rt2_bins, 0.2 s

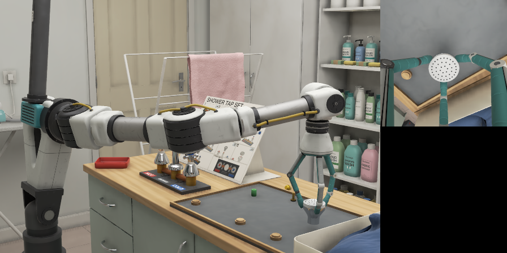R 498 -696 958, 0 0 -100, 41 -91 -1, 50, tips 0 -31 199, 28 16 199, -27 16 199. Base. Camera -575 -1607 1430, 58 79 -18, 81 -59 -1

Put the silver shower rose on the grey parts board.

0 128 128 122 128 128 128 203 128 128 128 128 128 128 128 128 128 128 128 128
